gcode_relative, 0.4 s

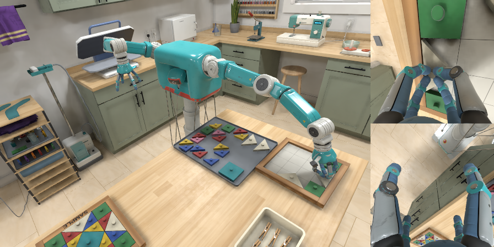R 417 -40 297, 0 0 -100, 0 100 0, 126, tips 0 -73 123, 72 0 123, 0 72 123, -72 0 123. L 121 934 37, 0 33 -94, 69 -69 -24, 11, tips 0 11 122, 13 0 123, 0 -13 123, -12 0 122. Base. Camera 922 1034 766, -53 -64 -56, -73 68 -10

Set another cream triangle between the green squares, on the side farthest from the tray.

T2 G91 G1 X-0.1 Y-0.6 Z-3.5 A0.0 B0.0 C0.0 S11.7
T2 M100 (thumb) 0.0 3.0 1.0
T2 M100 (index) 3.1 -0.5 1.3
T2 M100 (middle) -0.5 -4.9 2.2
T2 M100 (ring) -2.5 -0.5 1.0
